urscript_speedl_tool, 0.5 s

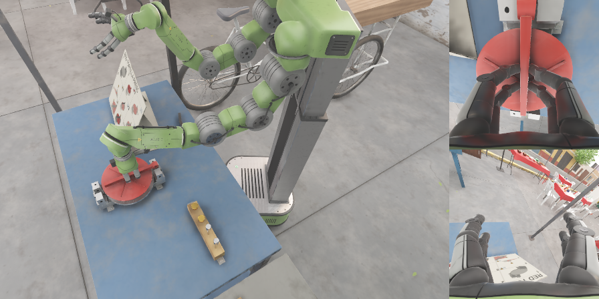R -466 541 953, -93 35 3, -14 -46 88, 126, tips 18 -74 147, 18 74 147, -18 74 147, -18 -74 147. L -328 877 554, -9 99 12, 49 15 -86, 7, tips 18 12 146, 18 -11 146, -18 -13 147, -18 13 147. Base. Camera 1768, 3 79 61, 100 -4 0

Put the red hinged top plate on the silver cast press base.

speedl(in_tool([0.000, 0.000, 0.000, 0.00, 0.00, 0.00]), a=5) # right
rq_move(0) # right
set_thumb([0.000, 0.000, 0.000]) # right
set_index([0.000, 0.000, 0.000]) # right
set_middle([0.000, 0.000, 0.000]) # right
set_ring([0.000, 0.000, 0.000]) # right
speedl(in_tool([0.000, 0.011, 0.006, 0.00, 0.00, 0.00]), a=5) # left
rq_move(255) # left
set_thumb([0.000, 0.000, 0.000]) # left
set_index([0.000, 0.002, -0.002]) # left
set_middle([0.000, 0.000, 0.000]) # left
set_ring([0.000, 0.000, 0.000]) # left
set_base([0.000, 0.000, 0.000])
